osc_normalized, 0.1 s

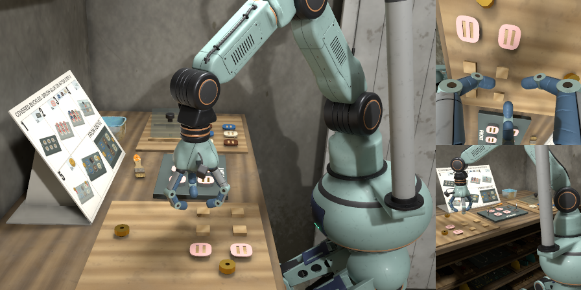R 380 322 80, -2 0 -100, 94 -35 -1, 48, tips 0 -32 133, 28 16 133, -28 16 133. Base. Camera 361 1170 539, -3 -93 -36, -100 2 3

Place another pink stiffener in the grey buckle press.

[-0.021, 0.129, -0.018, -0.004, -0.004, 0.049, 0.32, 0.000, 0.000, 0.000, 0.000, 0.000, 0.000, 0.000, 0.000, 0.000, 0.000, 0.000, 0.000]
